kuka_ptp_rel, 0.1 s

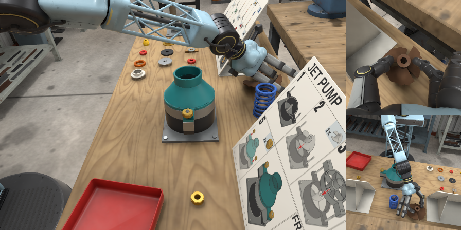R joints 22 76 46 57 -31 20 64, 1111 63 56, 62 36 -70, 50 -87 0, 48, tips 0 -37 176, 30 122 159, 0 34 178, -30 125 157. Torso joints 472. Base. Camera 775 -712 536, 2 78 -62, 99 -10 -9

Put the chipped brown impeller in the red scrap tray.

PTP_REL {A1 0.02, A2 -0.05, A3 -0.01, A4 0.08, A5 0.00, A6 -0.04, A7 0.03}
GRIP(40.2)
SET_thumb({thumb_x 0.0, thumb_y 4.0, thumb_z 0.0})
SET_middle({middle_x 0.0, middle_y -4.0, middle_z 0.0})
